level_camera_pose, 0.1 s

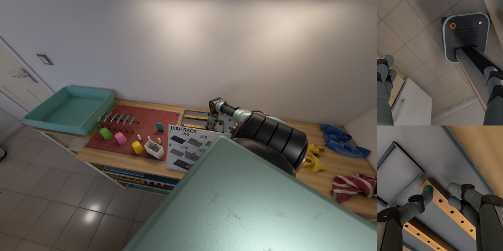R 171 762 600, 1 100 2, -75 2 -66, 21, tips 0 -19 145, 12 19 146, -12 19 147. L -239 735 -214, 6 100 0, 75 -4 66, 126, tips 0 75 145, 12 -74 147, -12 -74 147. Base. Head -50 51. Camera 1682, 0 78 63, 100 0 0
R543691400501600502425502434021t500500500i500500500m500500500 L440684196506600500575496566126t500500500i500500500m500500500 B500500500 E500500

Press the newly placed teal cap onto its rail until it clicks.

R544690401500600500425500434023t500498501 L440684197506600500575496566126
